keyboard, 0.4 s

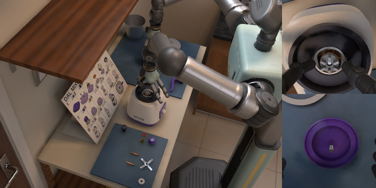R 127 1179 1439, 0 100 0, -50 0 -86, 126, tips 0 -74 145, 23 73 147, 0 73 147, -23 73 147. L 85 1115 1046, 0 100 0, -79 0 61, 38, tips 0 28 145, 23 -93 137, 0 -27 147, -23 -98 133. Base. Camera 1291, 3 74 67, 100 -5 0

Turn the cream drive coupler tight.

L> r1 w1 q48 x1 index 0 -6 -5 ring 0 -2 -1
